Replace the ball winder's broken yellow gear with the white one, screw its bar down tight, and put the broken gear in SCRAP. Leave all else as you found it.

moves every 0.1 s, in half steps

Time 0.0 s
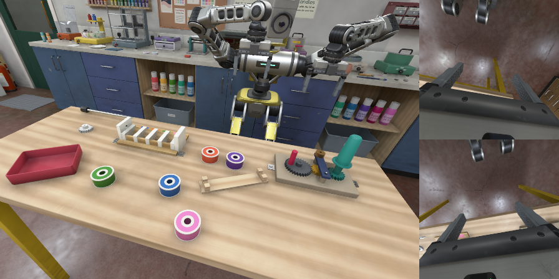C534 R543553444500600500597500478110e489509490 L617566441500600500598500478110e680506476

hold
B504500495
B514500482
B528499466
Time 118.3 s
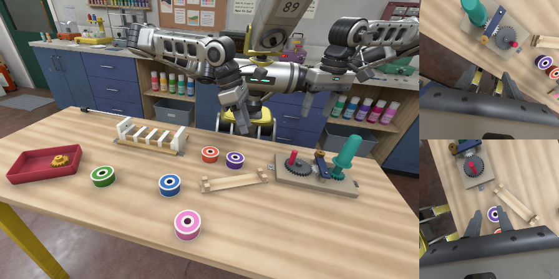C534 R530569365541590484464500407034e448522415 L581561377500600500401500489060e649508402

hold
hold
hold
hold
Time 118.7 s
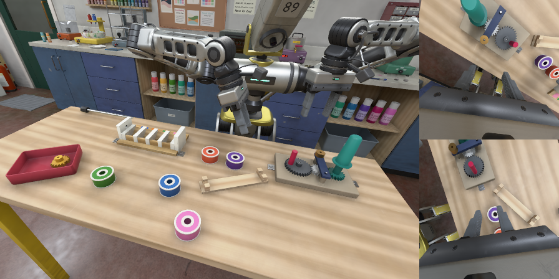C534 R530569365541590484464500407034e448522415 L581561377500600500401500489060e649508402

done
